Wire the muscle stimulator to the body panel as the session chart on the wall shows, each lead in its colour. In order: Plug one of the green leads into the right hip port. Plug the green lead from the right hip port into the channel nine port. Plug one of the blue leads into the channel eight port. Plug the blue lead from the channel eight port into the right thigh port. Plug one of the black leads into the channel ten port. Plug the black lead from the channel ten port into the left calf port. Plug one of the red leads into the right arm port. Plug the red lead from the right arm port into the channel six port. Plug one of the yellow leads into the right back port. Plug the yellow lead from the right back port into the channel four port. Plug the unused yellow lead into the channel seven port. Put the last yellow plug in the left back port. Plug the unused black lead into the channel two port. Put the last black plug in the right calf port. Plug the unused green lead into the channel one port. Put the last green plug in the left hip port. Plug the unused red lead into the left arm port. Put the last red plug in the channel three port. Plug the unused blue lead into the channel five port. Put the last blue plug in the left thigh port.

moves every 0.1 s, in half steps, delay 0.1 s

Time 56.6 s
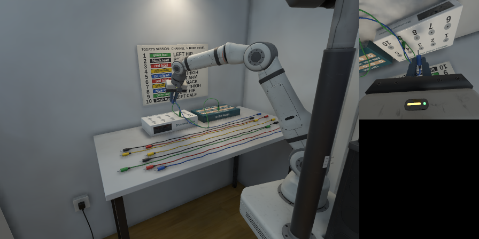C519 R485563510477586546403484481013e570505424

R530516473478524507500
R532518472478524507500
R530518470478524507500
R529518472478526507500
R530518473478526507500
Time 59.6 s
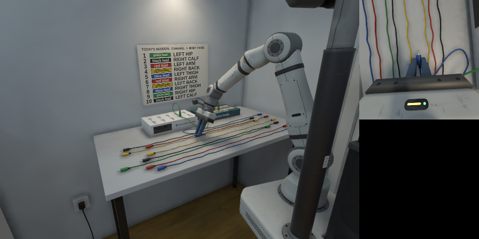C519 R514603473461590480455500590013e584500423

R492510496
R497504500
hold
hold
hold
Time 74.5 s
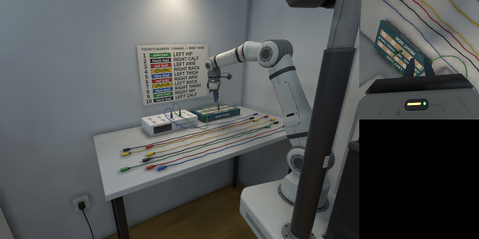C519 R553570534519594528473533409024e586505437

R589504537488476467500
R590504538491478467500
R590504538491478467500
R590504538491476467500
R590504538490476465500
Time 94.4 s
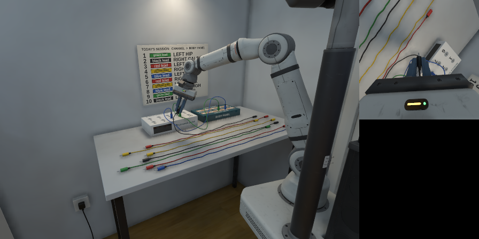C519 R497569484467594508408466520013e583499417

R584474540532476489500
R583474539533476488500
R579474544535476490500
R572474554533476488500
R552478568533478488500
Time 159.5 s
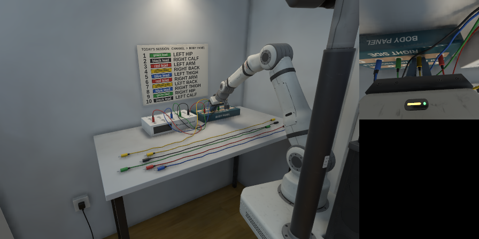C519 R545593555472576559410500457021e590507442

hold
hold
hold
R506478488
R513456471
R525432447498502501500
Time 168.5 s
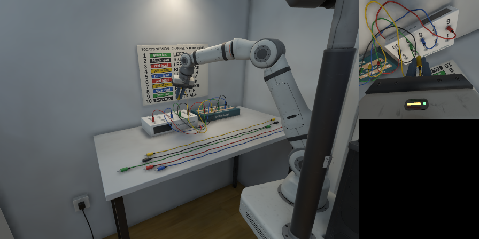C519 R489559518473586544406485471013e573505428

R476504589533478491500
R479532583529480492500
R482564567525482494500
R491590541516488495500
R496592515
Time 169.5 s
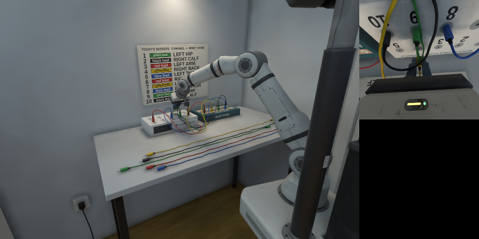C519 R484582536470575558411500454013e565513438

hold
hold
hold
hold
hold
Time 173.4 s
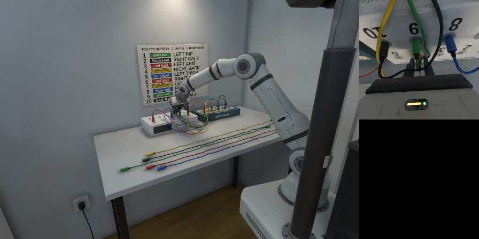C519 R485586535470576558411500454023e565514438

R525428450495504504500
R530422436486510505500
R528428433478516507500
R522444435471520508500
R514462438467522509500
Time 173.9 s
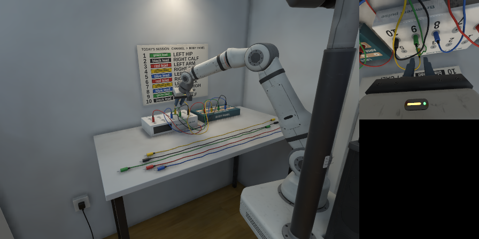C519 R491570523471580552408493461023e573505427

R508472437465524510500
R502482434465524510500
R496490434465524510500
R492498434465524510500
R489506434467524509500
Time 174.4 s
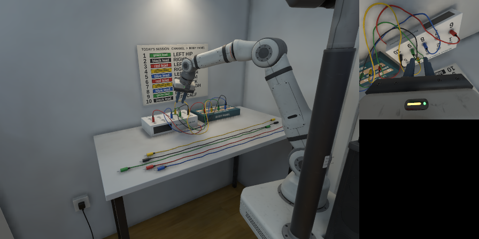C519 R492565505472591531404475488023e576503424

R486512436467524509500
R483514436467524509500
R482518439465524510500
R482518439467522512500
R482518439467522512500
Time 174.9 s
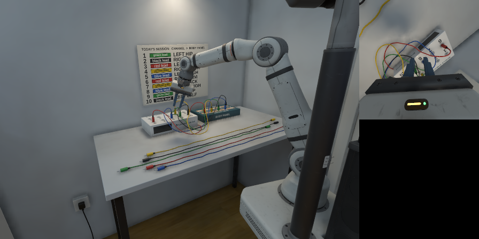C519 R488568490470594513406468514023e576502422

R481518437468524511500
R481518437467524509500
R482518439465524510500
R481518440465524510500
R481520440467524512500
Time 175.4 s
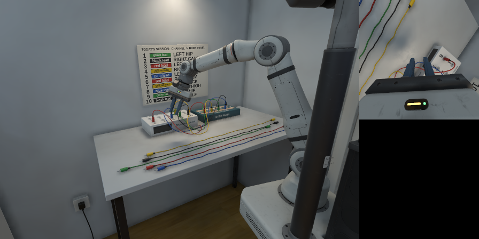C519 R483573475461592493415468542023e576501420

R481518437468522511500
R482518439468522511500
R481520440468524511500
R481522440465524510500
R480526443465524510500
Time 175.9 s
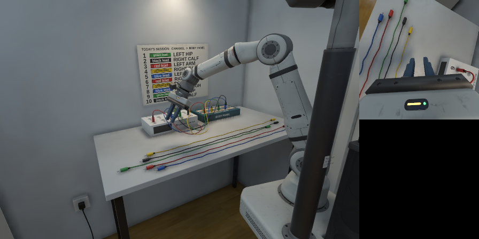C519 R478579458449583476431477569023e577500418

R477530445467522512500
R474534447468524511500
R472538448468524511500
R466550450470522510500
R461560454471518508500
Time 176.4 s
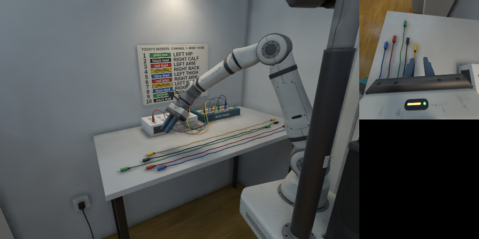C519 R471588445436569466448494585023e575501417

R464556464482512506500
R473544477492506503500
R486524488498502501500
R492512493
R499502498
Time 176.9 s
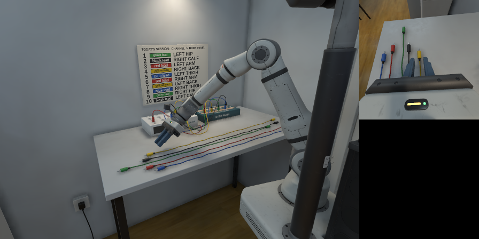C519 R465598439433564464453500588023e568504419

R500500500
hold
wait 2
R484512492
R469524485500498500500
R461536481
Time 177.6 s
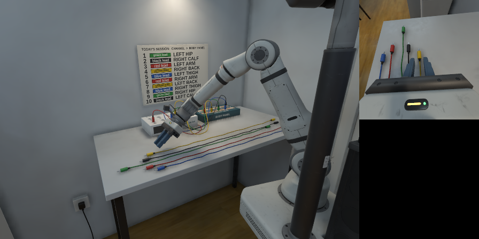C519 R463600437433565464453500588023e565506420

R468534484500498500500
R478528487
R484520492
R492510496
hold
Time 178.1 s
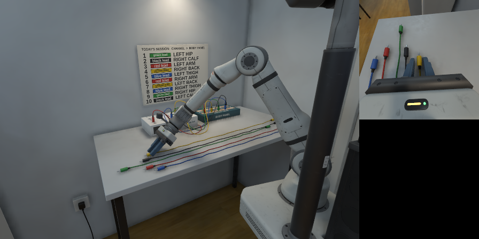C519 R457606435433565463452500588023e559509421

hold
R500502500500500500477
hold
hold
hold
hold
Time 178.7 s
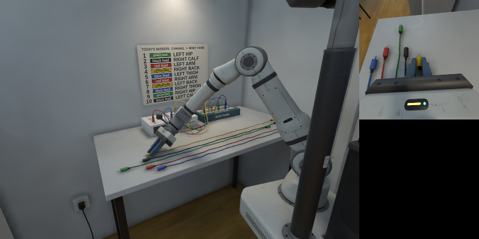C519 R457606434433564463452500588013e559509421

hold
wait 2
R498480511503498500500
R499456523504496499500
R504432536515490497500
R507424544522484493500
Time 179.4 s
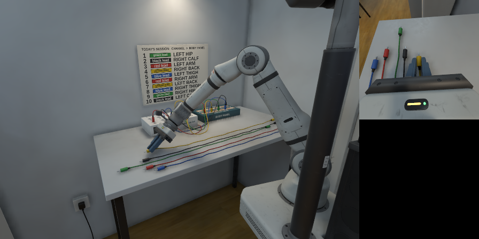C519 R457599438435566464449497586013e562508421

R510428545530480490500
R512440543532478489500
R512448541532476489500
R515452541530476490500
R515452541530478490500
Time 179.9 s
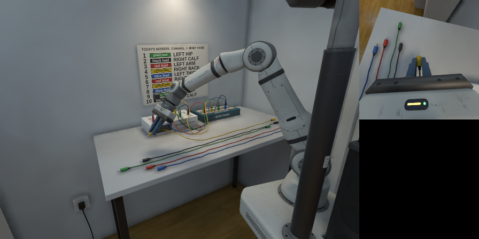C519 R461583450448581473431479570013e566505420

R517452540532478489500
R518454541532478489500
R521458542533478491500
R521458542531478492500
R517460544532476489500
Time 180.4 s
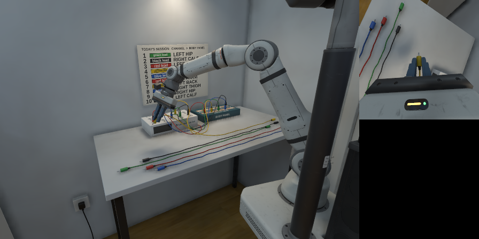C519 R465572460458590486419469550013e568504419

R514464547532476489500
R513468548532478489500
R511470549531478492500
R511472552532478489500
R507478554532478489500
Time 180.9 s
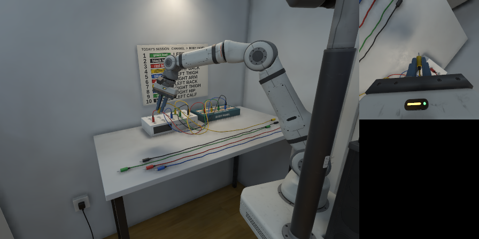C519 R468564474468595506408467521013e566505420

R505480554533478491500
R500484554531478492500
R498486556533478491500
R496488555532478489500
R496490555532476489500
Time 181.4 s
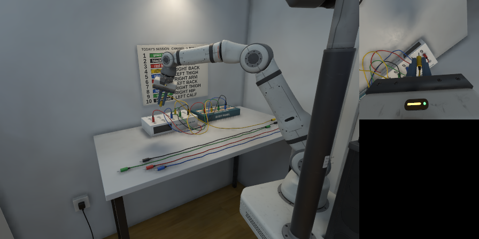C519 R468560486472593524404472497013e563507422

R493494555533476491500
R493496555533478491500
R492496553531478492500
R493500555531478492500
R495510554533478491500
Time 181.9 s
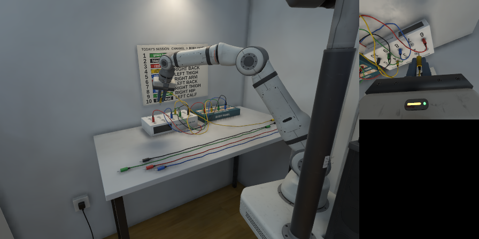C519 R466560501472585545406486469013e561509424

R495520548532478489500
R494542536529480492500
R496562525525482494500
R497570512518488494500
R500566503510494497500
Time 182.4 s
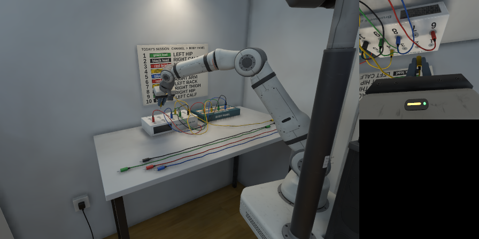C519 R465571508470576557411499454013e560510425

R500560500
R502550499
R506538498
R510526497
R510514497
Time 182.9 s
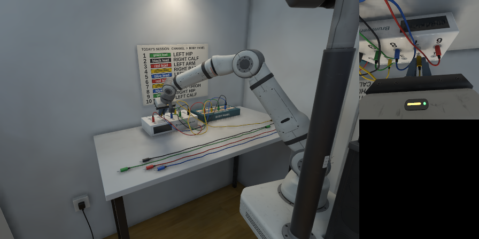C519 R466583508469575558411500454013e559511426

hold
hold
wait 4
R500502497
R500506497
R502510499
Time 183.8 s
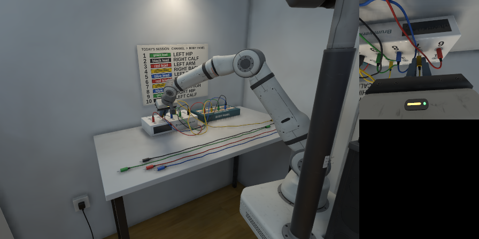C519 R466583508469575558411500454013e559511426

R500510500
R500510500
R500508500
hold
R500506500
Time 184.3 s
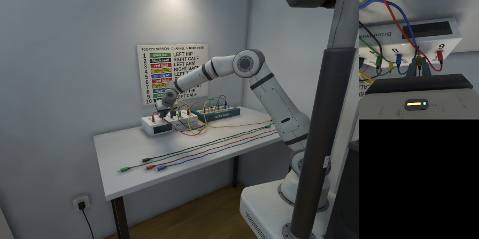C519 R466585508469575559411500454013e559511426

hold
hold
R500516500
R500528500
R500534500
R500534500
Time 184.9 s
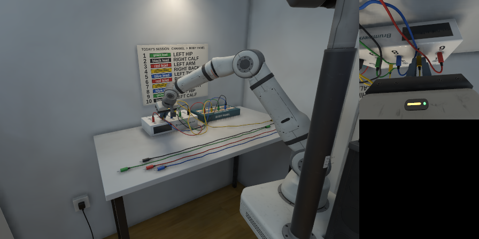C519 R467586508469574559411500454013e558511426

R500534500
R500524500
R500516500495500496500
R500508500
R500502500
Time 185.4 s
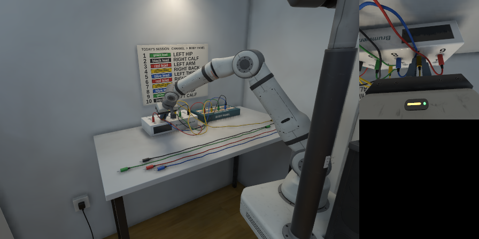C519 R466588508469574559411500453013e558512426

R502498499
R502496499
hold
hold
R502496499500500500511
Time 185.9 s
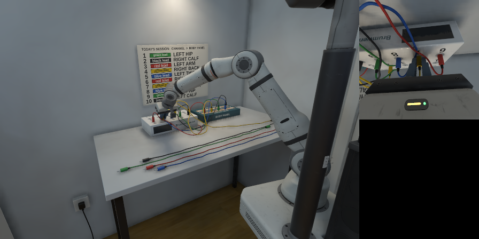C519 R466588508470576558411500453013e558512426

hold
hold
hold
hold
hold
hold
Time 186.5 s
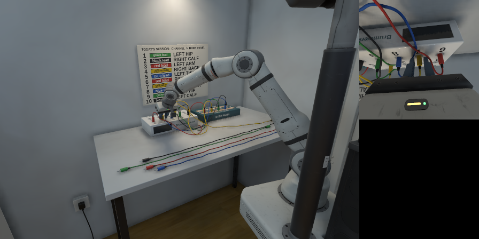C519 R467587508470576558411500453023e558512426

hold
R505480486
R514454472
R525424460499498498500
R537414458498496494500
R565432470495490486500
R595462488492486479500
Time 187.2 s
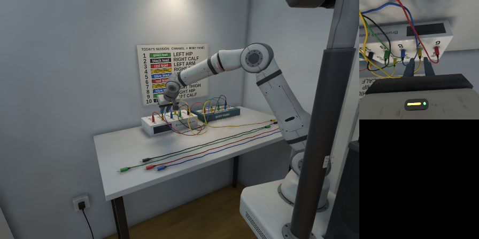C519 R472573500470577557412502452024e568504419

R609492507490482473500
R608508515488478469500
R603516519488478467500
R603516519488478467500
R602518517488478467500
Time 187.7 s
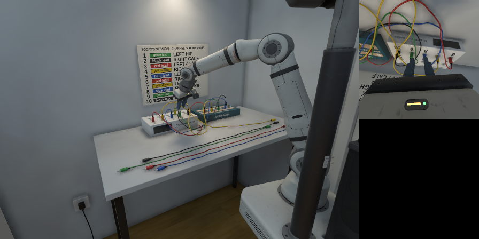C519 R499572502482587546424517437024e580500418

R602516517488478467500
R600518519488478467500
R599518517488478467500
R600516519488478467500
R600516519488476467500
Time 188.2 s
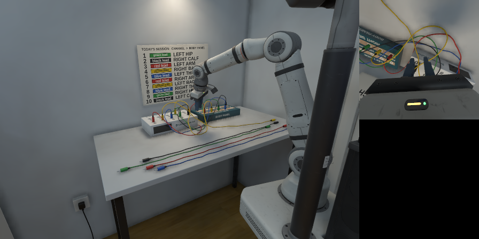C519 R526576507501594533448529420024e585499420

R600516519489476468500
R602516517489478468500
R602516517488478467500
R599516517488478467500
R599518517488478467500
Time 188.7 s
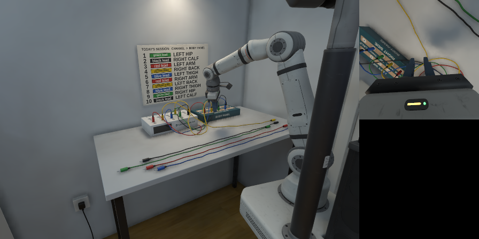C519 R549580512520594527471531409024e588499423

R602516517491478467500
R600516519491478467500
R600516519488478467500
R599518517488478467500
R600518519488476467500
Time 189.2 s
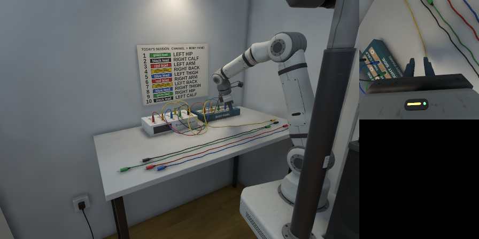C519 R577585517543587523501525403024e591499426

R601516516489476468500
R602516517489478468500
R600516519491478467500
R600518519490478465500
R601520520489476468500
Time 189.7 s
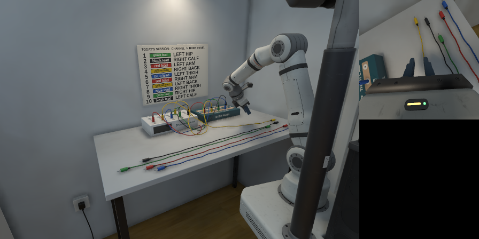C519 R600589521559577525523514404024e595500430

R605522522490478470500
R606526524492482476500
R600528526494488482500
R579526524497494490500
R552522517
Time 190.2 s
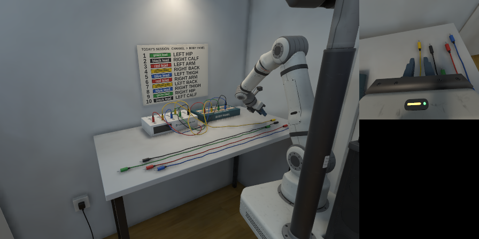C519 R627596527570565529539499408024e600503436

R525512511
R512506506
hold
R500500500
hold
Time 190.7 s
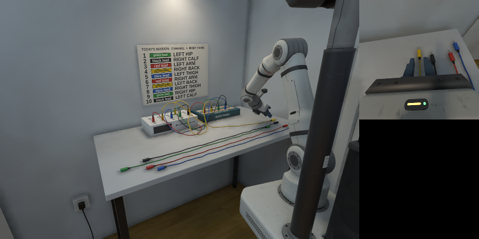C519 R631598529570564530539500408024e601503438

hold
R519512506500498500500
R537524513
R546534519500498500500
R537534517
R528530512500498500500
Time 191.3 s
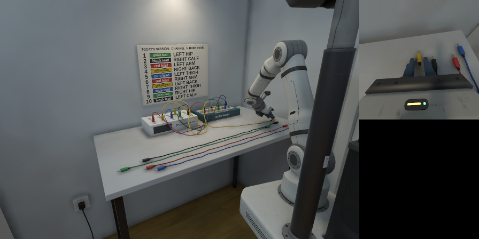C519 R638603532570564531540500409024e604506443

R519522509
R510512503
hold
hold
R501502502500500500476
hold
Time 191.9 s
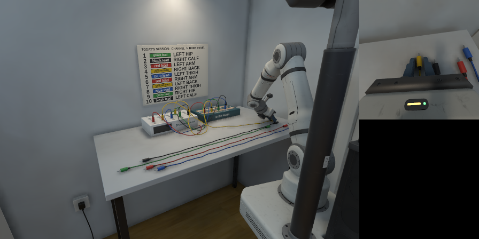C519 R641606533570564531541500409024e605507445

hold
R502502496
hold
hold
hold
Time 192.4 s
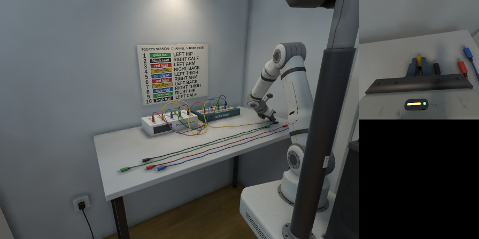C519 R641606533570564532541500409013e605507445

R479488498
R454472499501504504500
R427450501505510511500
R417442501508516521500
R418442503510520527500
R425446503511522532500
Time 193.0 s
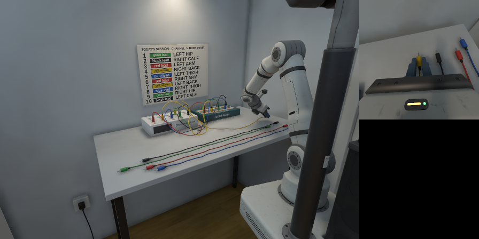C519 R626597533565570529534507406014e600504439

R431452503512522533500
R434452504512522533500
R434452504511524532500
R435452506511524532500
R435454503511524532500
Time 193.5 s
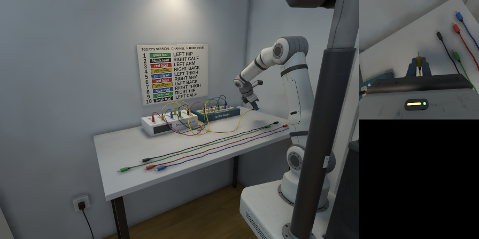C519 R609584534550583525510523403013e599502434

R436454504512522533500
R436456507512522533500
R435458513511524532500
R435462516511524532500
R434466521511522532500
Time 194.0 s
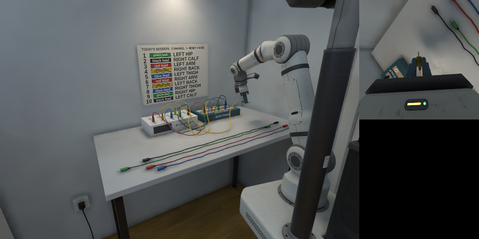C519 R592573536530592525483531407013e598501432

R434470526514522532500
R436474532514524532500
R437480536511524532500
R441482541511522532500
R441488545512522533500
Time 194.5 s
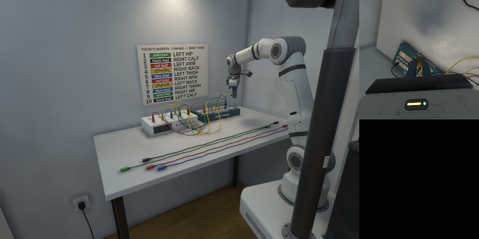C519 R576567543510595531456532416013e596503436

R443490547514524532500
R445494550514524532500
R447496549514522532500
R448496551512522533500
R447496549512522533500
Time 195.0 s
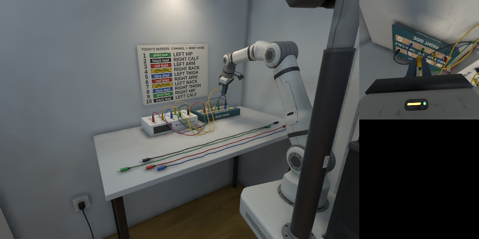C519 R562565555491591541432524431013e593507443

R447498549511524532500
R448498548514524532500
R447506549514524532500
R448520548512522531500
R460548537510518527500
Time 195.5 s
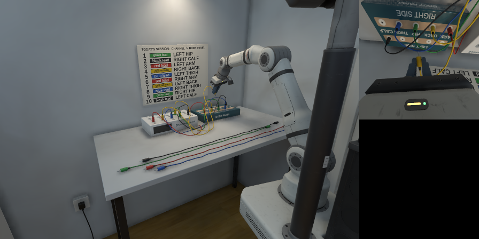C519 R548565567476582553415509448013e590511449

R475572523510514520500
R490578510505508511500
R497570502
R502558499
R500548497500500500500
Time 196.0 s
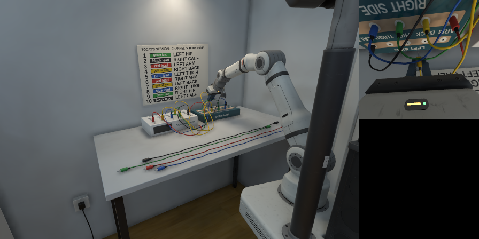C519 R544582572472576559410500456013e589514452

R490532497
R481520494
R472510493
R474504494
R482498496
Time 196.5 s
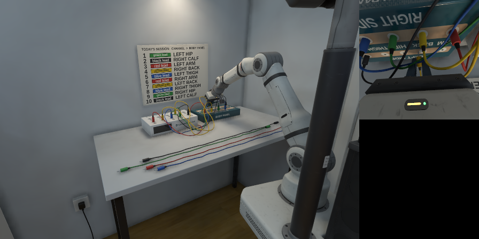C519 R540588571471576559410500456013e587515453

R492498499
hold
hold
hold
hold
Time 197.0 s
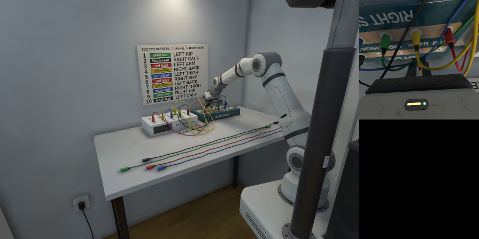C519 R538588570471576559410500456013e586515453

hold
R500474500
R500448497
R502424493
R505420489
R507432485
R509452481
